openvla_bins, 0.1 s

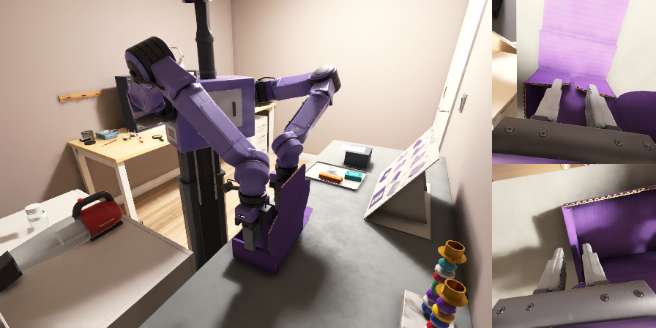R 20 202 650, 2 91 40, 52 -36 78, 28. L 130 142 818, 3 92 40, 86 18 -48, 38. Base. Camera 535, -2 -91 -41

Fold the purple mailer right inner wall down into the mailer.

128 135 131 128 128 128 76 127 128 127 128 128 128 109 128 128 128
